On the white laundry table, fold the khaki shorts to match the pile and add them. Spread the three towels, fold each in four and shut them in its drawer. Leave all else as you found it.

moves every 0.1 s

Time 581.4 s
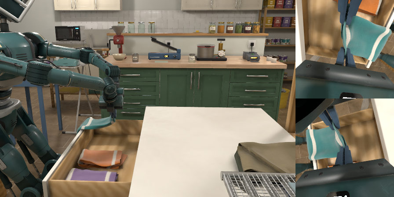C516 R457618571503585552600500494003e397549501 L454619591500599488400500505007e409552656

hold
hold
R501500500 L501500501
R502500500
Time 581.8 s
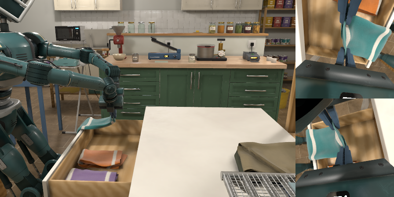C516 R457618571503585552600500494003e397549501 L454619591500599488400500505007e409552656

hold
R500500500
hold
hold
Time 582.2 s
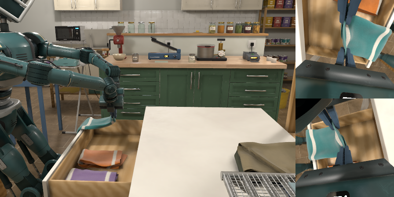C516 R458618571503585552600500494003e397549501 L454619591500599488400500505007e409552656

hold
hold
hold
hold
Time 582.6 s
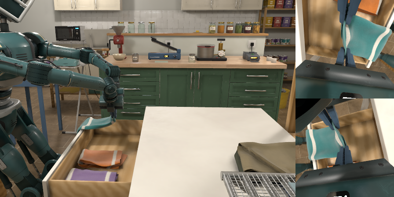C516 R458618571503585552600500494003e397549501 L454619591500599488400500505007e409552656

hold
hold
R507501500499500498500 L507500500500500498500
R514501499499500496500 L515501499499500496500
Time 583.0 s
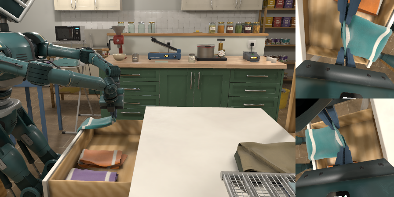C516 R459618571504586551600499495003e398549502 L455619591501599488400501505007e409552656

R517501499500500496500 L517501499499500496500
R516501499500500495500 L516501499500501495500
R515501499500500495500 L516501499500500495500
R516500499500500495500 L515501499500500495500
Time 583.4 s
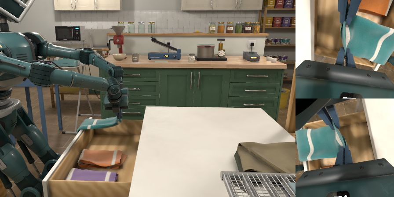C516 R466618570509585551600492495003e399551505 L462620591507599488400508505007e409553653

R515501499499500495500 L515501499500500495500
R515501499499501495500 L515501500500500495500
R514501499500501495500 L515501500499500494500
R514500499500500494500 L515501499499500494500
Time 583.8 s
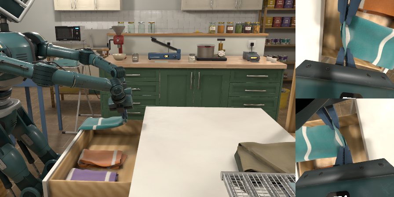C516 R472618570515585551599485495003e400552509 L469620591515598487401515505007e409553651

R514500499499500494500 L514501499500500494500
R514500499499500494500 L514501499500500494500
R514500500500500493500 L514501500500500494500
R513500500500500494500 L513501499500500494500
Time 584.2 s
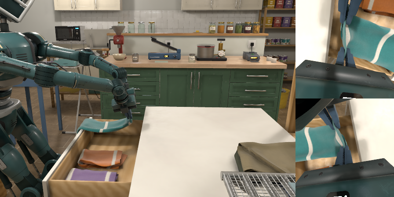C516 R477618570522584550597478495003e400553511 L475621590522597487403522505007e409554648

R513500499500500494500 L513500499499500493500
R512500499500500494500 L512500499499501494500
R511500500500500495500 L512500499500500495500
R510499500499501495500 L511500499500500495500
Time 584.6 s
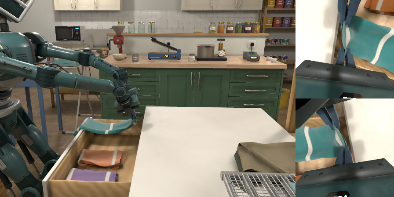C516 R483618570529581550595469495003e401555514 L480621590530595486405531506007e409555647

R509499500499501495500 L510500500500500495500e500497499
R509499500500500496500 L510499500500500495500
R509499499500500496500 L509499499499500495500
R509499499500500495500 L509500499499500496500
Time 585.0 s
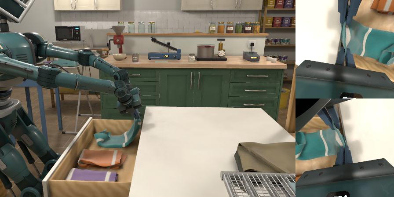C516 R487618569535580550593463495003e401555515 L485621589537592486408538505007e409554646

R509499500500500495500 L509500500500500496500
R508500500500500496500 L508500499500500495500
R507499499500500496500 L507500499500500495500
R506499499500500496500 L507499500500500496500
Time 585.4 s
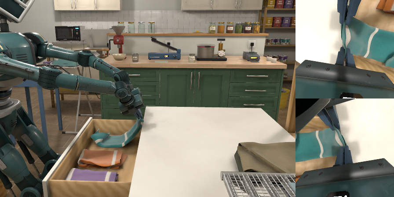C516 R491618569540577550590457495003e401556517 L489621589543589486410544505007e409555645

R504500500500500497500
hold
R500500500 L501500500
hold
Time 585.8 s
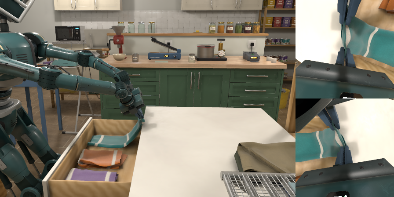C516 R492618569542576550589455495003e401557517 L490621589544589486411545505007e409555644

hold
hold
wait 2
R493497501500500502500 L494499501500500502500
R486495502500500504500 L488497503500500504500
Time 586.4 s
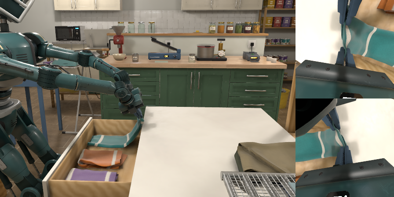C516 R490617569540577550590457495003e401556515 L488621590542590486410543505007e409555645

R484494502500500505500 L486497504500500505500
R485495503500500506500e500488492 L486498502500500505500
R485496503500500506500 L487499502500500505500
R485497503500500505500 L488499503500500505500
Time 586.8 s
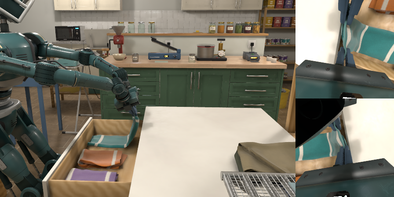C516 R483615571533580550593464495003e401551511 L482620591535593486407536505007e410554649

R486498502501500505500 L488500503500500505500
R486499502501500505500 L488500502501500505500
R486499502500500505500 L489501502501500505500
R487499502500500505500 L489501502500500505500
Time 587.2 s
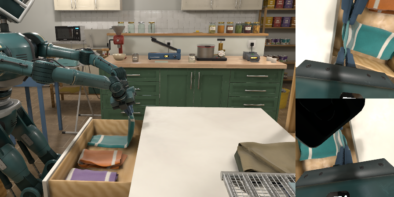C516 R477614572528582550596471494003e400549507 L477620592529595486405529505007e410553652

R487499502500500505500 L489501502500500505500
R487500502500500505500 L489501502500500505500e500495504
R487500502500500505500 L489501502500500505500e501497502
R487500502500500504500 L489500502501500505500
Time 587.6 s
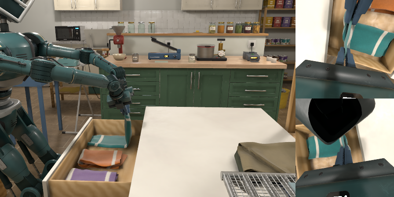C516 R472614572523583550597477494003e399547506 L473620593523596486403524505007e409552654

R487500502500500503500 L488502502500500504500
R487501502501500503500 L489501502500500503500
R487501501 L489502502
R487502501500500502500 L489502501500500502500
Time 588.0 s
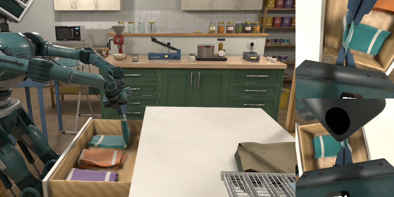C516 R466614573520584551598480494003e398546502 L468621593519597487402519506007e409553656

R487502502500500503500 L489503501500500503500
R487503502 L489503502500500503500
R487503501500500502500 L489503502500500502500
R487503501500500502500 L488503501500500502500
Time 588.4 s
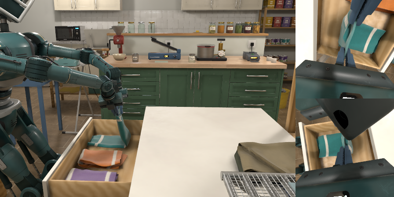C516 R460616574517585551598484494003e397545500 L462622594515598487401516506007e409553659

R487503501500499502500 L488504502500500502500
R487504501500500502500 L489504502500500502500
R486504502500500502500 L488504501500500502500
R486505502500500502500 L487505502501500502500
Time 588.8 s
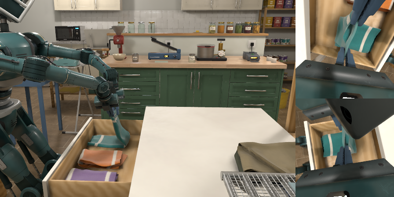C516 R454617575515585551599486494003e396545498 L458624595513598487401514506007e408554662

R486506502500500502500 L488505502501500502500e499499505
R486506501 L488506501500500502500e499498505
R486507501 L487506501e498500507
R486508502500500501500 L487507502500500502500
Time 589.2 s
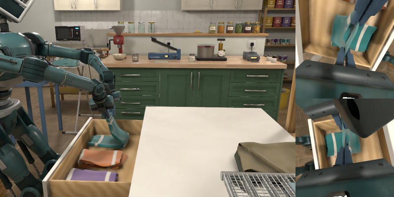C516 R448620576514585551599487494003e395545496 L451627595511599487401512506007e408554664

R487508502500500502500 L488508502
R488508501500500502500 L489508501
R488508501 L490507501500500501500
R489509501501500501500 L490507501
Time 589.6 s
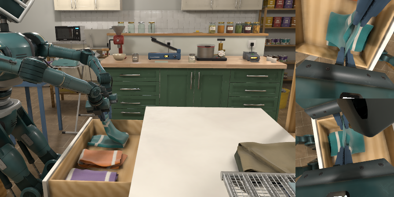C516 R443624576512585551599489494003e394545495 L447630596510599487401511506007e407556666

R490509501 L491509502500500501500
R491510501500500501500e500500500 L491510502
R491510501 L492509501500500501500
R491509502500500501500 L492509501
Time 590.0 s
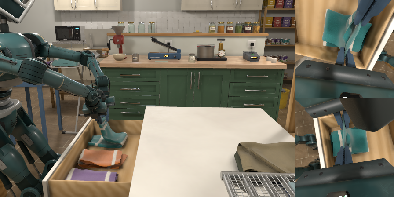C516 R439628577512585551599490494003e394546494 L443634597509599488401510506007e406558668

R492510501 L492510501500500501500
R493510501500500501500 L493510501
R496506500 L496506500500500501500
R499502500 L499502500
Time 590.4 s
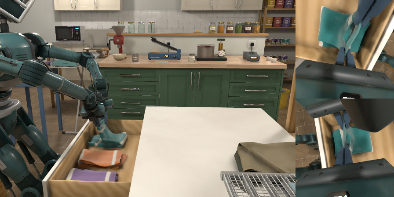C516 R436632577511585551599491494003e394548495 L441637597508599487401509506007e405560668

hold
hold
R497503500 L498503500
R495507500 L495506501
R494509501500500501500 L494508501500500501500
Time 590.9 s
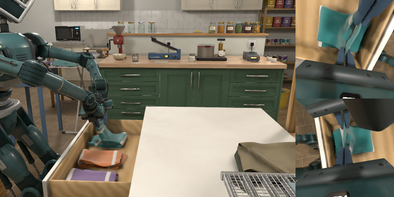C516 R435633577511585551599491494003e394549495 L440639597508599487401509506007e405561668

R494509501 L495509501
R495510500500500501500 L496510500500500501500
R495510501 L496510500
R495510501500500501500 L496509501
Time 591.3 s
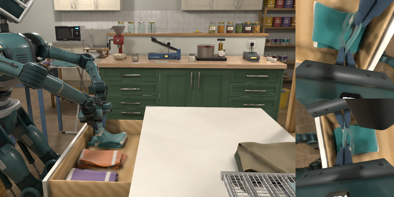C516 R433638577510585551600492494003e394551495 L438643597507599488400508506007e404563668

R495511500 L496510501500500501500
R495511500500500501500 L496511500
R496512500 L496511500500500501500e500502496
R496513500500500501500 L497511500500500502500
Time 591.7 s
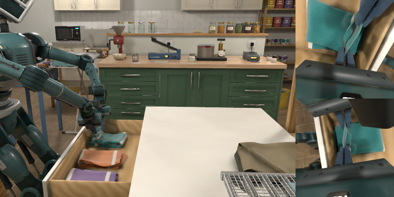C516 R431643577509586551600493494003e394554496 L436648597506599488400507506007e404565667

R496512500500500502500 L498511500
R498507500 L498508500
hold
R500500500
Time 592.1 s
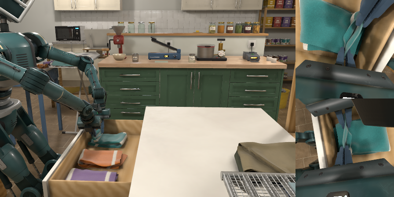C516 R430646578507586551600495494003e394556497 L435651597504599488400505506007e404566666

hold
R500500500500500500510 L500500501500500500503
R500500500500500500506 L499500501
R500500500500500500507 L498500500500500500509
L497500500
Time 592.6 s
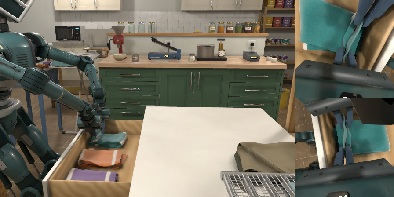C516 R430646577508586551600495494011e394556497 L435651597505599488400505506018e403566667

R500500500500500500511 L497499500500500500509
L498499500
R500499500 L499499500
R500497500 L500498500
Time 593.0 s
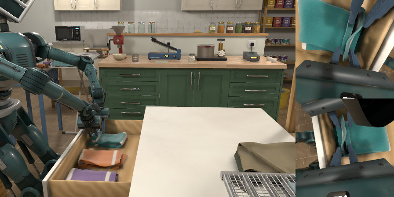C516 R430646578508586551600495494022e394556497 L434651597505599488400505506027e403566667

R500494500500500500505 L500496500
R500490500 L500493500
R500487500 L500491500500500500503
R501486500 L500488500
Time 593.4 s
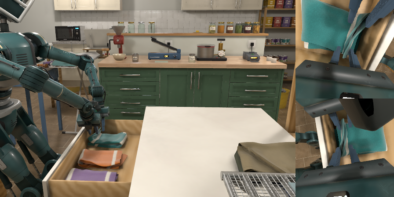C516 R430642578508586551600495494027e394553496 L434648597505599488400506506027e404565668

R502484500500500500504 L499485500500500500504
R502483500 L498481500
R502481500 L498479501
R502480500 L498479500
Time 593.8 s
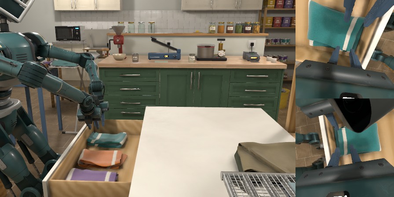C516 R430634577508586551600495494031e394549494 L433640598505599487400506506031e404561671

R503480500500500500504e499487496 L499478499500500501504
R503481500e500488498 L500478500500500500500
R503482500500500499500e499488497 L501478501500500499500
R503481500e499487497 L501479500500500499500
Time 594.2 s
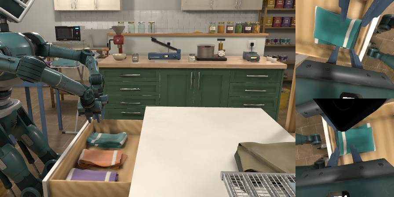C516 R432625578508586551600494494035e393543493 L433630598505599487400506506035e405556673

R503481499500500498504 L502478499500500498503
R503482500 L502478499
R504483500500500499500 L502478500500500499500e502485501
R502490500 L501487500
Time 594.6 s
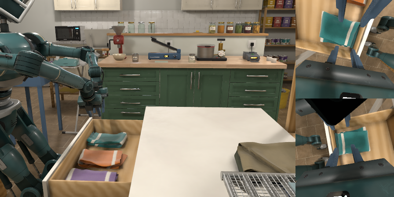C516 R433618577510585551599492494039e393538491 L434621597507599487400508506038e405551674

hold
hold
hold
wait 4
R496498497496500499500 L496494510500500498507
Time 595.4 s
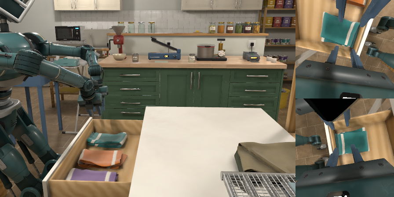C516 R433617577510585551599492494039e392538491 L434619597508599487401509506038e405550674

R493495493493500499503 L493488520500500496514
R492494492491501499500 L492485523500500496500
R492496491491501499500 L492486523500500497508
R492496492492501498500 L492487523500500497500
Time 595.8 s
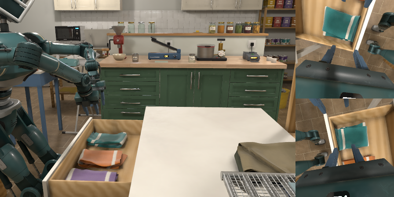C516 R430615574512591540599489494042e393531493 L431613607514598487401514505060e401547685

R492497492492501498500 L491488523500500496507
R492498492491501499500 L490489523500500496500
R492499492491501499504 L491490523500500496508
R492499492490501499500 L491491522500500496500
